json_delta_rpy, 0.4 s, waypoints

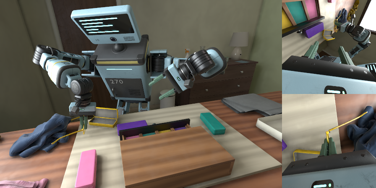R 518 -84 868, 7 -13 -99, 41 -90 15, 3. L 457 267 1046, 0 -82 -58, 0 -58 82, 66. Base. Camera 1032 321 1277, -90 -19 -39, -19 98 -5

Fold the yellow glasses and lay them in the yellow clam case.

{"right": {"position": {"x": -25.0, "y": 40.0, "z": 11.2}, "rotation": {"roll": 1.4, "pitch": 1.2, "yaw": -0.5}}, "left": {"position": {"x": -0.3, "y": 0.1, "z": -0.1}}, "base": {"forward": 0.1, "left": 0.2, "turn_left": 0.0}}
